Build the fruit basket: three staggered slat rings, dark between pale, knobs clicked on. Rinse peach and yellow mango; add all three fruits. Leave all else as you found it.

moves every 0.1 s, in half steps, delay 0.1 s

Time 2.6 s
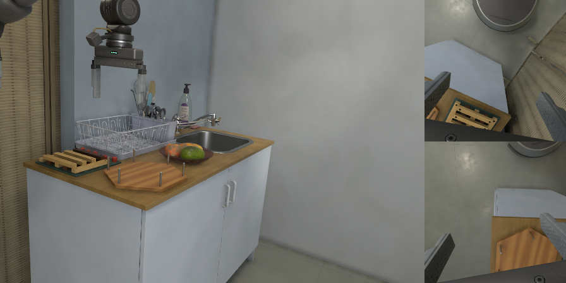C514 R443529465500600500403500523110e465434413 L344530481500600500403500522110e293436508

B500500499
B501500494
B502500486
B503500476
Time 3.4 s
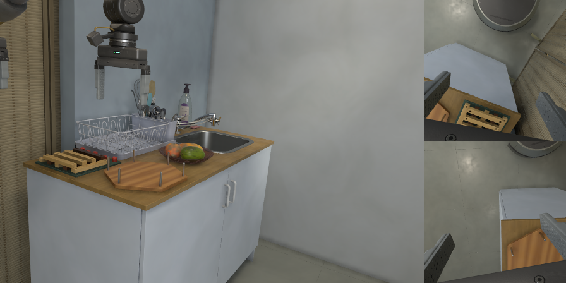C514 R450529454500600500406500533110e466434397 L352530480500600500405500533110e307436514

B509499438
B510499432
R500500498 B510499427
B511499423
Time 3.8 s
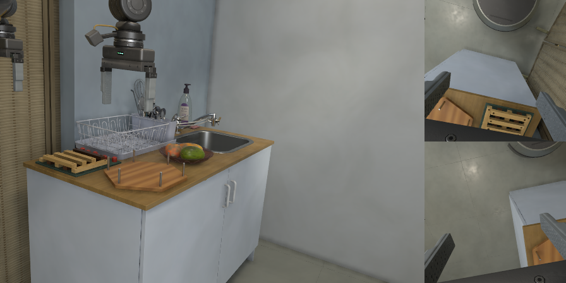C514 R458529433500600500413500550110e463434373 L367530477500600500413500549110e329436518

L500498498 B512499419
L500498498 B513499415
B512499413
B512499413
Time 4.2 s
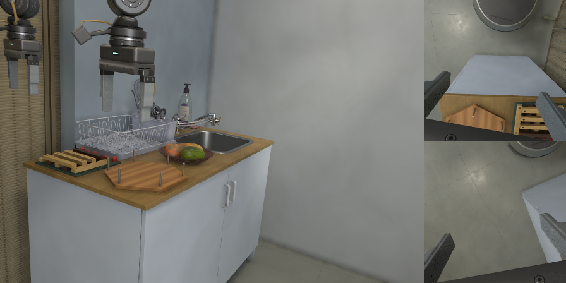C514 R462529405500600500427500568110e453434345 L384530469500600500427500568110e357436517

B513499413
B513499414
B512499415
B511499418
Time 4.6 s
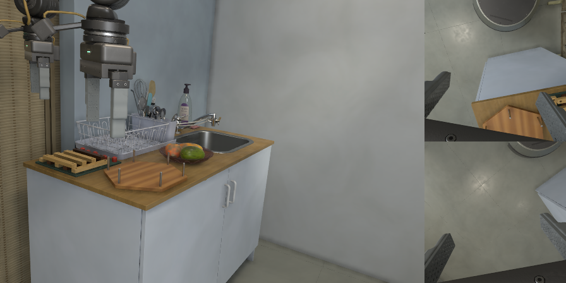C514 R460529379500600500444500583110e441434325 L398530458500600500443500582110e379436513

B511499422
B511499426
B510499430
B509499436
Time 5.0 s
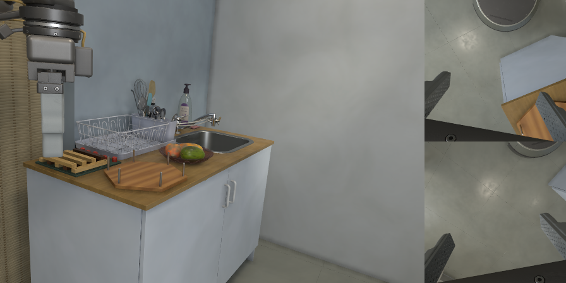C514 R452529352500600500464500593110e421434305 L409530444500600500464500593110e403436501

B508499443
B507499450
R500498502 L498500502 B506499458
B505499466
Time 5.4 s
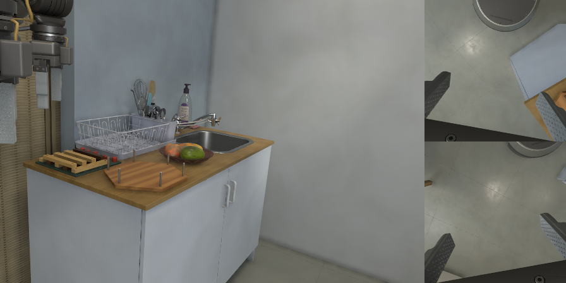C514 R443529335500600500480500598110e404434293 L416530432500600500480500598110e419436489

B504500475
B502500484
R502500504 L500500504 B501500492
hold
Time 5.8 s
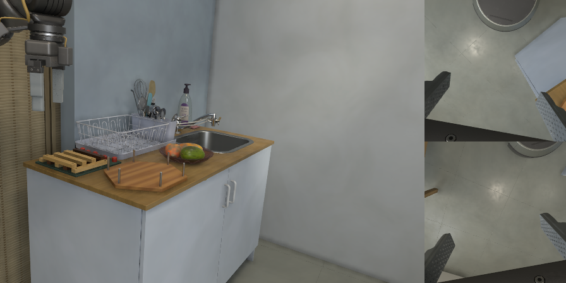C514 R438529327500600500488500599110e395434288 L418530426500600500487500599110e426436483

hold
hold
hold
hold
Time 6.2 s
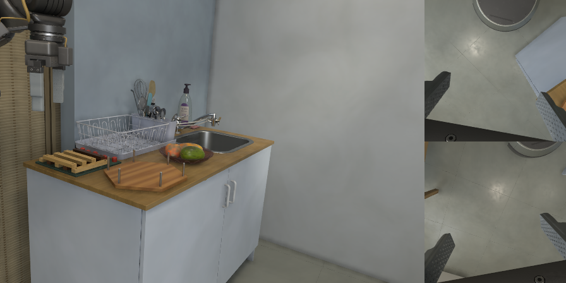C514 R438529327500600500488500599110e395434288 L418530426500600500488500599110e426436483

hold
R500500500500498500500
R502500500502496498500
R502500498504492498500
R504498498506488496500e485506489
R504498496508486494500e477504487
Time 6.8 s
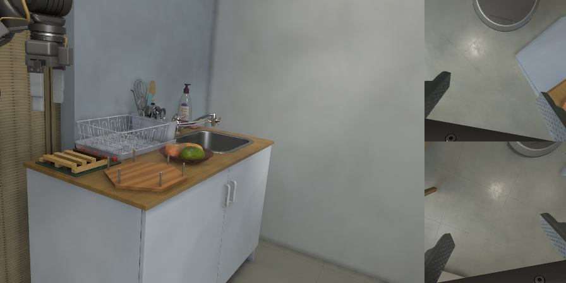C514 R438529327501600501485499599110e395435287 L418530426500600500488500599110e426436483

R506498496510482493500e471508482
R508500496513478491500e469514478
R510500497515472489500e465518476
R514498497515468485500e462522472
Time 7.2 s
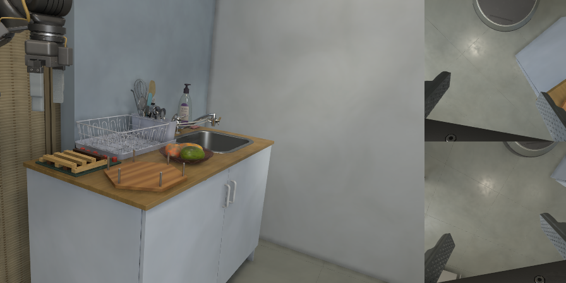C514 R439529326505600509473493596110e390437284 L418530426500600500488500599110e426436483

R514500497517466481500e460528472
R518500499517462479500e460534468
R520500501517460475500e462540468
R524500503516456471500e462544468
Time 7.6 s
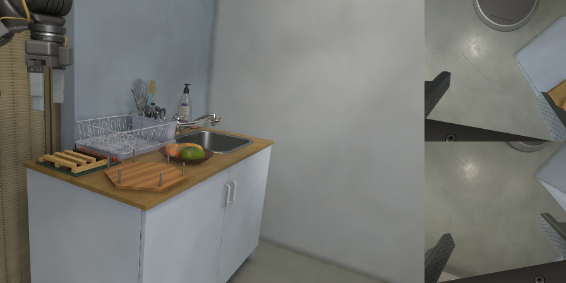C514 R443529325514596524447487584110e380444277 L418530426500600500488500599110e426436483

R526500505514454465500e462548468
R530500508514452461500e466556470
R532498510512450457500e470560470
R535500514511448453500
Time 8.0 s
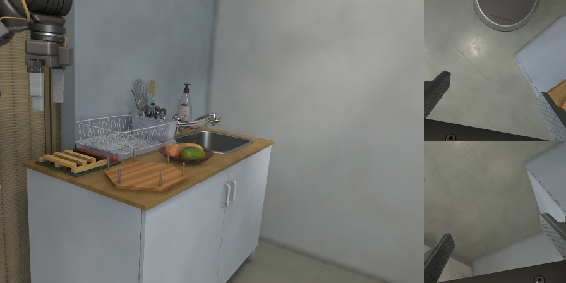C514 R447529326525589538424494565110e375451272 L418530426500600500488500599110e426436483

R539498518509446446500
R541498522505446444500e489570477
R542496528503446440500e495572480
R546492533500448436500e507576484
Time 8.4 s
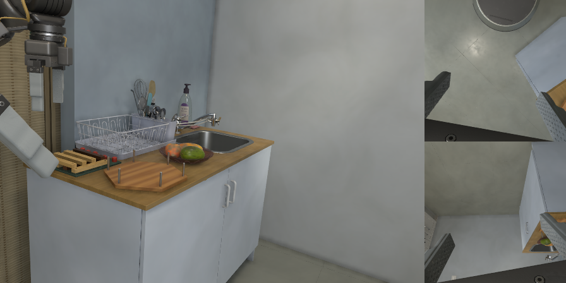C514 R455529329536575555408520533110e371464267 L418530426500600500488500599110e426436483

R548490537498450432500e511570487
R550488541494452428500e517566489
R550488543492454425500e526560495
R549484547488458423500e534554500
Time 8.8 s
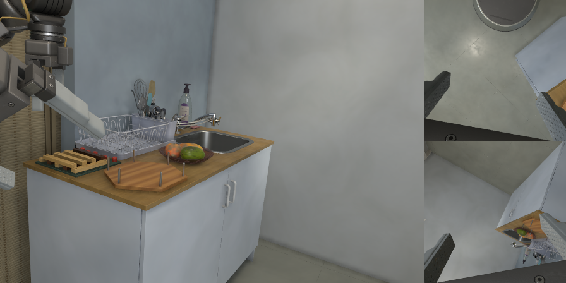C514 R465527338546555570425566498110e375482265 L418530426500600500488500599110e426436483

R547482551486460423500e540548500
R547478553484462423500
R545478555482466425500
R543474556480468423500e551530511 Le500500500
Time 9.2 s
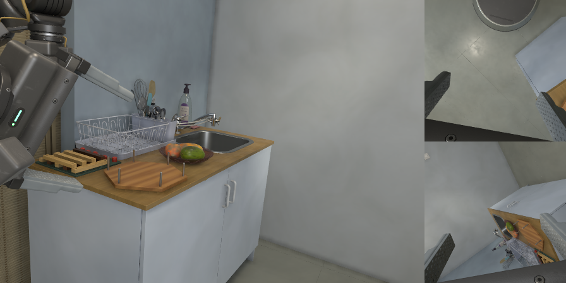C514 R475523348549537579472593474110e384491266 L418530426500600500488500599110e426436483

R541472556478472423500e553520513
R541468556476472421500e555514515
R537472556476476425500e559508517
R531472550478480431500e549504517
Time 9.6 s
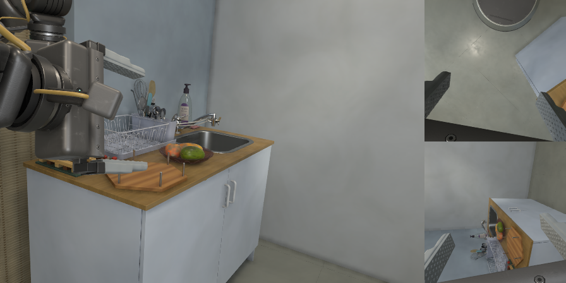C514 R482519357548525584521590462110e392494268 L418530426500600500488500599110e426436483

R529470550478482433500e549494517
R526472545479484437500e543492516
R522470541479486439500e543490518
R520474537479488443500e537488516
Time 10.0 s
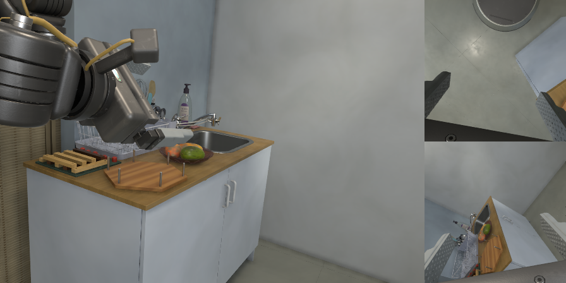C514 R488513367546516587563564455110e402494272 L418530426500600500488500599110e426436483

R516476533481488449500e535484516
R514478531483490453500e531482514
R513480527484492457500e529484514
R511482523486494463500e523486513
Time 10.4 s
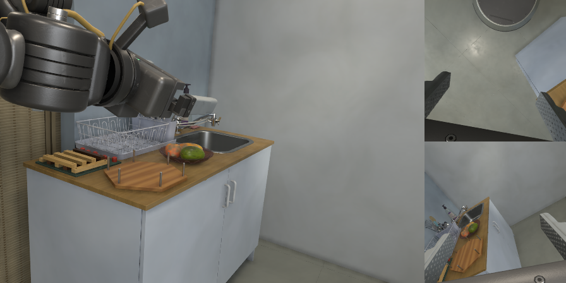C514 R492508375543511589586526455110e411490276 L418530426500600500488500599110e426436483

R509484517488496469500e517484511
R507486514489496475500e516488509
R505490510493498482500e510490507
R504494508497498488500e506490504
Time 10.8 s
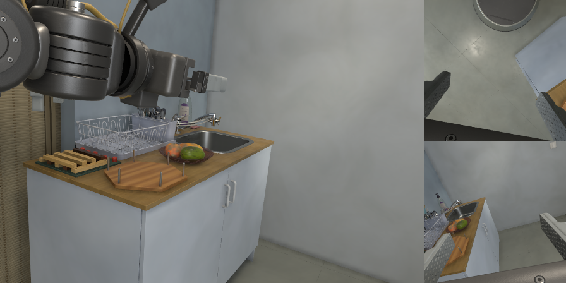C514 R494505378542509590590504457110e414487277 L418530426500600500488500599110e426436483

R502496504498498494500e504496502
hold
hold
hold
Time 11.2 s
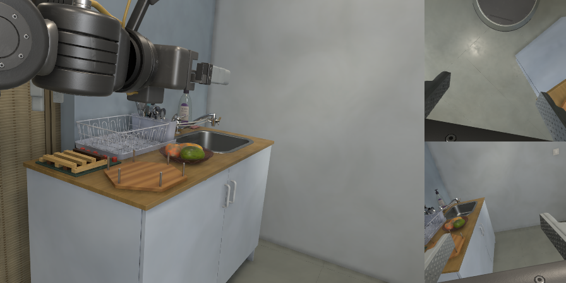C514 R494504379542509590591500458110e414487278 L418530426500600500488500599110e426436483

R498500500 L503508516500490500460
L508518536500478500460
L518536571500458500460
L527550600500440500460
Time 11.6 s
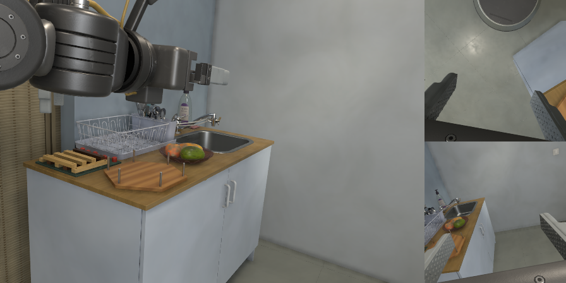C514 R494504378542508590591500458110e414487278 L420534432500600500474500596080e428438489

L529562620500430500460
L529564626500426500466e510550615
L523562625500428500500e499550620
L515556625500432500500e487548619
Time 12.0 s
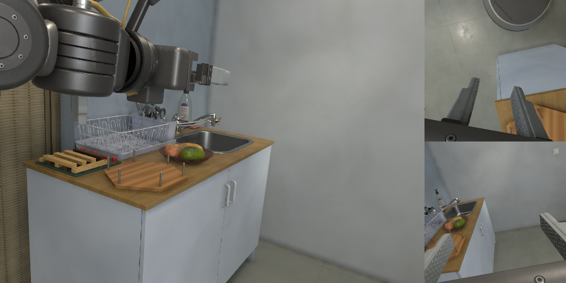C514 R494504379542509590591500458110e414487278 L425545454500600500435500576036e431446505

L503550626500440500500e473544623
L491544632500446500500
L479540633502452500500
L472538637502456498500
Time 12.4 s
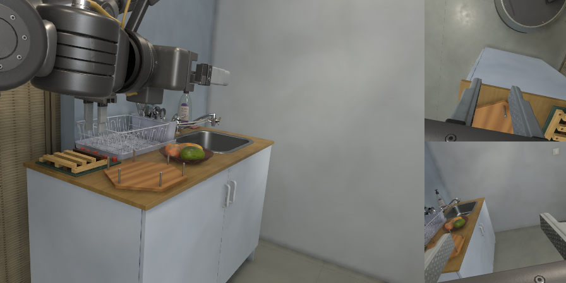C514 R494504378542509590591500458110e414487278 L424556482499600499408500540036e423458537

L470536635502458498500
L468536634500456500500e395546626
L470536635500456500500e381544616
L470536635500456500500e370548605
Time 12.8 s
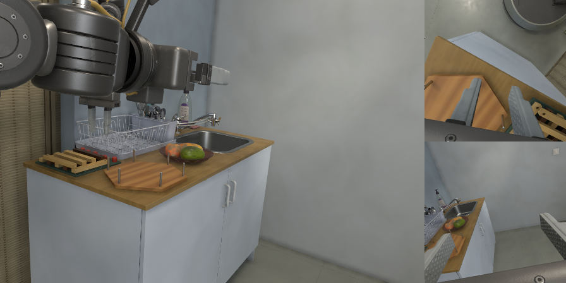C514 R494504379542509590591500458110e414487278 L418563509500600499401500511036e403467562

L468536634502458500500e365552593
L465538632502456500500e362554576
L453540622502452500500
L440544611502448500500
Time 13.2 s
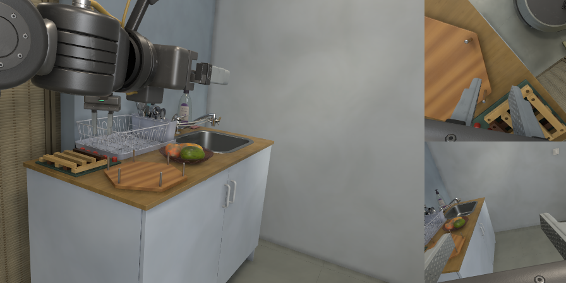C514 R494504379542509590591500458110e414487278 L411571535500600499402500481036e375478578

L421548594502444500500
L405552581502440500500
L394554572500436500500
L390556568500434500500
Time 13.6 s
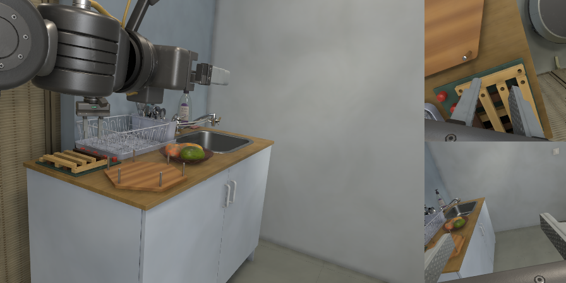C514 R494504379542509590591500458110e414487278 L393581552500600499418499443036e345492582

L390556566502436500500e361526482
L398556562502442500500e389488480
L417560553504452500500
L444560537502466500500
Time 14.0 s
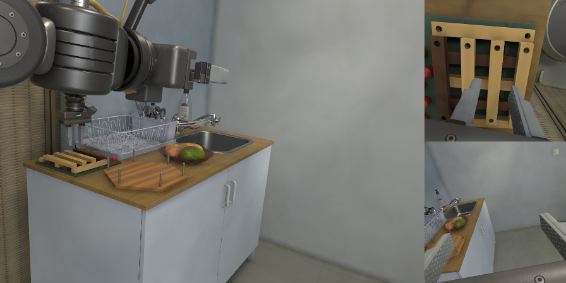C514 R494504379542509590591500458110e414487278 L373593564500600500447499415036e322494579

L477548517
L492534506500494500500
L500518500
hold
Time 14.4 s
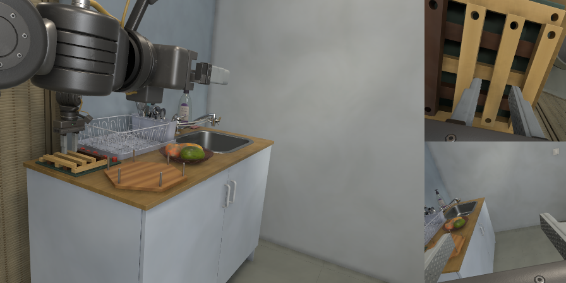C514 R494504379542509590591500458110e414487278 L369600566500600500453500412036e321494579

hold
hold
hold
L507502512
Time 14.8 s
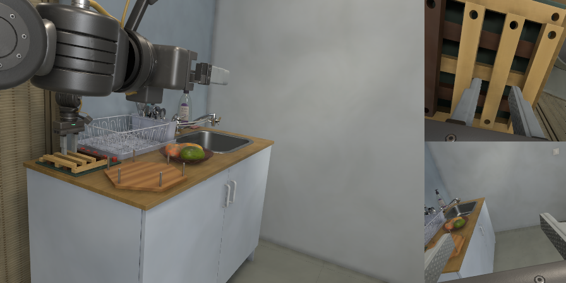C514 R494504379542509590591500458110e414487278 L369600566500600500453500412036e322494579

L515504525
L524508543
L527512550
L522526541
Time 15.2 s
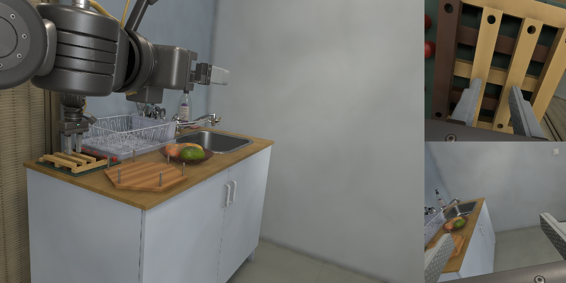C514 R494504379542509590591500458110e414487278 L373602573500600500453500412036e326494580

L513536523
L504536508e534498508
L502526502e526496505
L498516500e518496505
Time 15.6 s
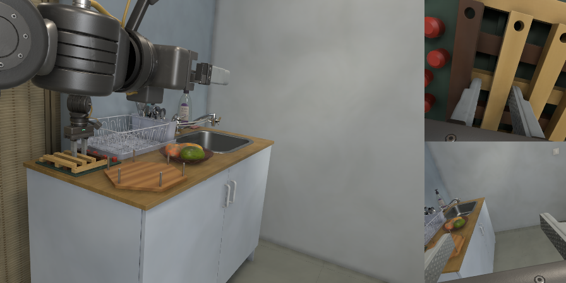C514 R494504378542508590591500458110e414487278 L375607576500600500453500412036e332494581

Le510498503
hold
hold
hold
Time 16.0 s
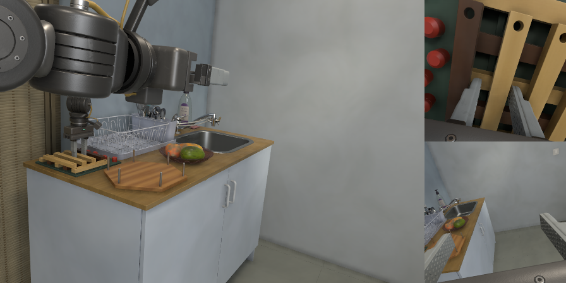C514 R494504378542508590591500458110e414487278 L375607576500600500453500412036e332493581

L498508500
L500500500
L502496494
L505494490
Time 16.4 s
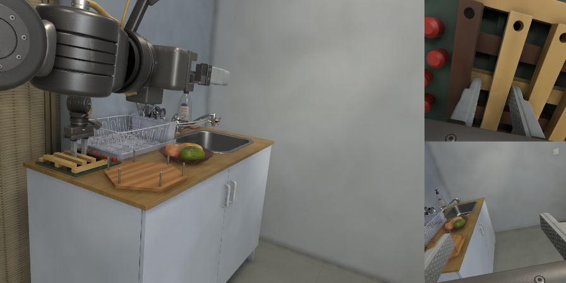C514 R494504379542509590591500458110e414487278 L375607576500600500453500412036e332493581

L505494490
hold
hold
L500500500
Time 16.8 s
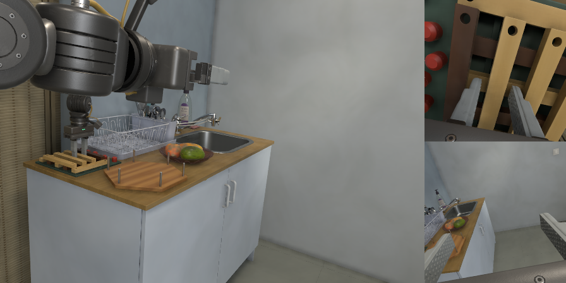C514 R494504378542508590591500458110e414487278 L376606575500600500453500412036e332493581

hold
L500500500500502500464
hold
hold
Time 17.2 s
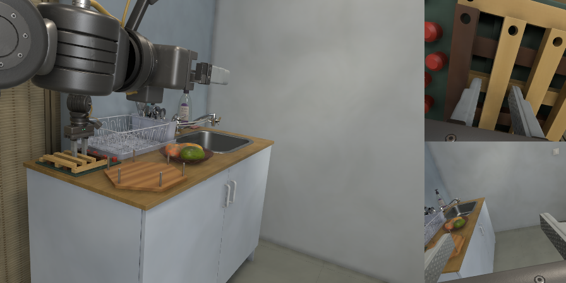C514 R494504379542509590591500458110e414487278 L376606575500600500452500412026e332493581

hold
hold
hold
L500494500
L500482500
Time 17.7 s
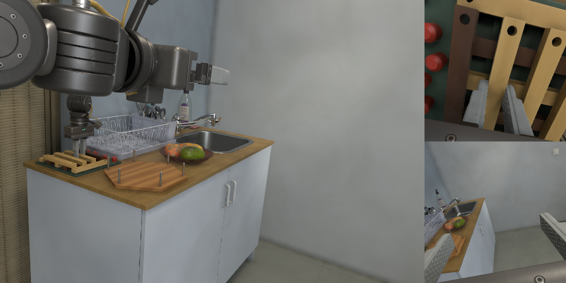C514 R494504379542509590591500458110e414487278 L376606575500600500452500412020e332493581

L500462500
L502440500500498500500
L514428501500496500500
L532432504500492500500
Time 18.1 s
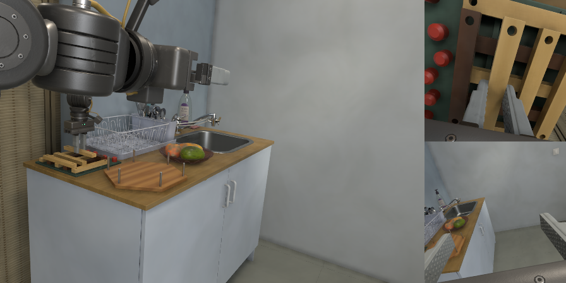C514 R494504379542509590591500458110e414487278 L376599575500600500453500412020e328492580

L560446507500488500500
L587466513500482502500
L611482516500478502500
L623494519500474500500
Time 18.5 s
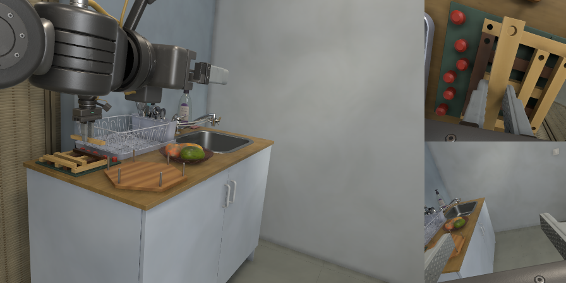C514 R494504379542508590591500458110e414487278 L386588576501600500460500408020e333491581

L629498519500472500500
L633500517500472500500e628504495
L633500517502472500500e631500485
L635498520502472498500e629500477
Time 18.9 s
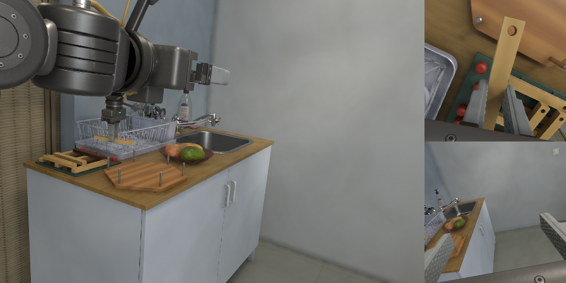C514 R494504379542509590591500458110e414487278 L415587581500600499480499402020e363493581

L631500519502472500500e630506467
L623502517502474500500
L599512514502478500500
L562522509502486498500
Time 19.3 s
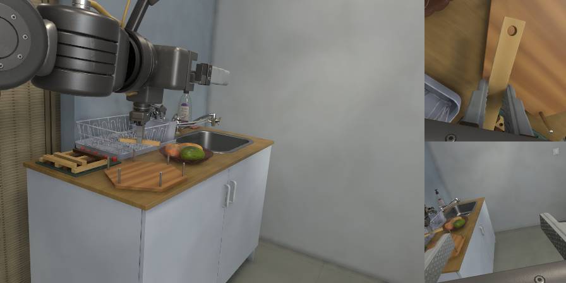C514 R494504379542509590591500458110e414487278 L440587584500600499499499400020e388495574

L526528505
L508524504
L498514502
hold
